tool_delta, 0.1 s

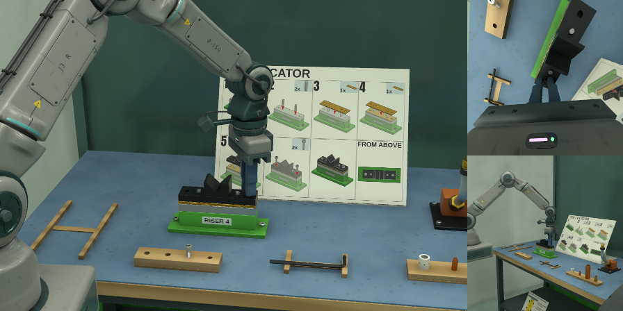R 23 620 1275, -1 100 -1, -35 0 94, 11. Base. Camera 716, 0 40 92, 100 1 0

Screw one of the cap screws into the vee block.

R498501500500498559489 B500500500
